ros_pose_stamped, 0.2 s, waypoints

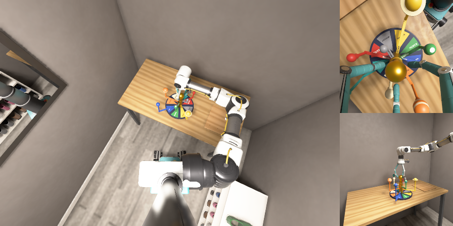R 593 -88 978, 0 0 -100, -8 100 0, 61, tips 0 -37 199, 32 18 199, -32 19 199. Base. Camera 33 -6 2027, 36 1 -93, 1 -100 0
pose: {position: {x: 0.5927, y: -0.0880, z: 0.9784}, orientation: {x: 0.039, y: -0.999, z: -0.001, w: 0.000}}
gripper: {position: 0.0609}
thumb: {thumb_x: 0.0000, thumb_y: -0.0369, thumb_z: 0.1990}
index: {index_x: 0.0319, index_y: 0.0183, index_z: 0.1994}
middle: {middle_x: -0.0318, middle_y: 0.0185, middle_z: 0.1993}
base: {forward: 0.0000, left: 0.0000, turn_left: 0.000}

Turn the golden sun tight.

pose: {position: {x: 0.5930, y: -0.0880, z: 0.9783}, orientation: {x: 0.346, y: -0.938, z: -0.002, w: 0.001}}
index: {index_x: 0.0313, index_y: 0.0184, index_z: 0.1994}
middle: {middle_x: -0.0322, middle_y: 0.0187, middle_z: 0.1993}
base: {forward: -0.0004, left: 0.0004, turn_left: 0.000}
